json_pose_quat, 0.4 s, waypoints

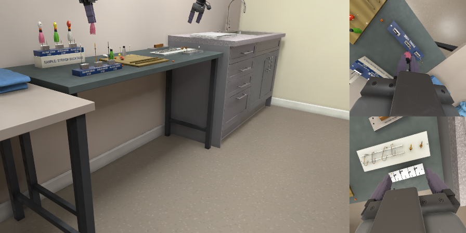R 256 -451 1043, 34 0 -94, 0 -100 0, 94. L 192 483 1054, -15 -10 -98, -64 77 2, 12. Base. Camera -908 1319 1099, 56 -75 -35, -80 -60 3
{"right": {"position": [0.256, -0.451, 1.043], "rotation": [0.001, -0.985, 0.002, -0.174], "gripper": 0.094}, "left": {"position": [0.192, 0.483, 1.054], "rotation": [0.085, 0.337, -0.937, 0.022], "gripper": 0.012}, "base": [0.000, 0.000, 0.000]}

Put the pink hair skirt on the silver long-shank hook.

{"right": {"position": [0.256, -0.450, 1.043]}, "left": {"position": [0.174, 0.565, 1.053], "rotation": [0.103, 0.206, -0.973, 0.021], "gripper": 0.010}}
